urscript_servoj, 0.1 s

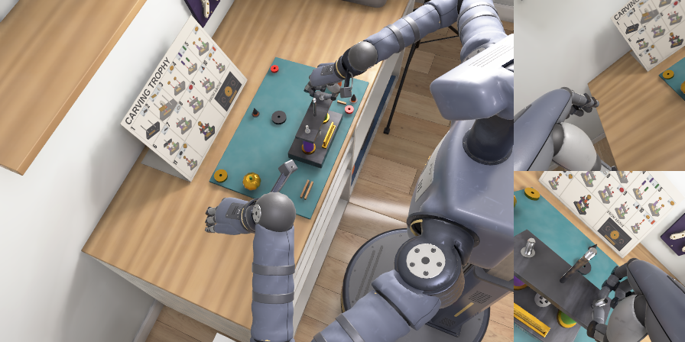R joints 37 69 -56 127 37 -63 55, 461 -267 945, 0 0 -100, 99 11 0, 2, tips 18 35 106, 18 60 108, 7 44 68, -10 41 60, -21 40 55. L joints 73 63 -49 134 68 -98 60, 447 239 1162, 0 0 -100, -100 0 0, 96, tips 15 12 123, 21 -106 124, 4 -106 125, -13 -107 122, -28 -104 102. Torso joints 763. Base. Camera 151 502 2114, 30 -36 -88, -90 -41 -13
servoj([0.6521, 1.2126, -0.9838, 2.2166, 0.6514, -1.0991, 0.9564]) # right
rq_move(248) # right
set_thumb([0.018, 0.035, 0.106]) # right
set_index([0.018, 0.060, 0.108]) # right
set_middle([0.007, 0.044, 0.068]) # right
set_ring([-0.010, 0.041, 0.060]) # right
set_little([-0.021, 0.040, 0.055]) # right
servoj([1.2667, 1.1031, -0.8485, 2.3304, 1.1814, -1.7079, 1.0517]) # left
rq_move(0) # left
set_thumb([0.015, 0.012, 0.123]) # left
set_index([0.021, -0.106, 0.124]) # left
set_middle([0.004, -0.106, 0.125]) # left
set_ring([-0.013, -0.107, 0.122]) # left
set_little([-0.028, -0.104, 0.102]) # left
set_torso([0.763])
set_base([0.000, 0.000, 0.0000])

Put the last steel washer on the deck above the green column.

servoj([0.6384, 1.2065, -0.9902, 2.2065, 0.6307, -1.0865, 0.9622]) # right
rq_move(255) # right
set_thumb([0.018, 0.036, 0.105]) # right
set_index([0.018, 0.058, 0.107]) # right
set_ring([-0.010, 0.041, 0.059]) # right
set_base([0.000, 0.000, -0.0002])
